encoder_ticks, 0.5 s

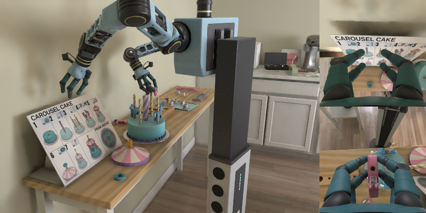R joints 82 10 -102 71 -67 100 137, 385 -43 1102, -57 -14 -81, -22 97 -1, 18, tips 19 -18 131, 19 17 131, -19 16 130, -19 -14 130. L joints 40 122 -57 133 -102 42 -44, 386 458 1194, 48 13 -87, 26 -97 1, 34, tips 19 25 131, 19 -25 131, -19 -25 131, -19 25 131. Torso joints 913. Base. Camera -615 1147 1483, 59 -75 -29, -78 -62 0
2986,2167,892,2850,1288,3187,3609,18,19,-18,131,19,17,131,-19,16,130,-19,-14,130,2504,3438,1405,3565,885,2521,1544,34,19,25,131,19,-25,131,-19,-25,131,-19,25,131,913,0,0,2048

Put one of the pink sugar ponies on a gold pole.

2974,2161,884,2837,1278,3175,3598,15,19,-17,130,19,15,131,-19,16,130,-19,-14,130,2504,3438,1405,3565,886,2521,1544,34,19,25,131,19,-25,131,-19,-25,131,-19,25,131,913,0,0,2048
